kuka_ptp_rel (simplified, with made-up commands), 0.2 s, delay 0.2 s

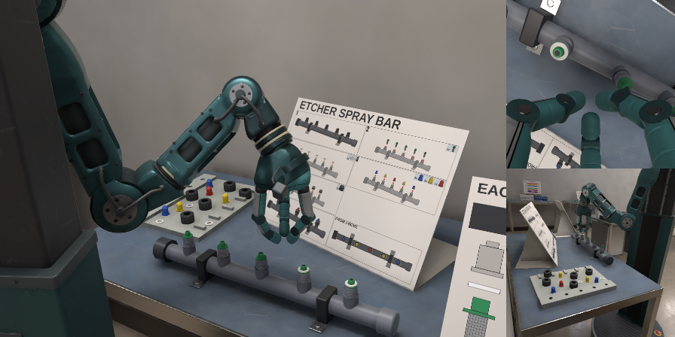R joints 67 7 123 -30 -101 -144, 163 -336 126, 0 1 -100, 46 89 1, 13, tips 0 -15 153, 12 7 153, -13 7 152. Torso joints 714. Base. Camera -610 -416 556, 92 15 -37, 14 -99 -6

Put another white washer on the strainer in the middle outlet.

PTP_REL {A1 -9.11, A2 -2.31, A3 0.54, A4 1.46, A5 1.68, A6 -0.26}
GRIP(12.5)
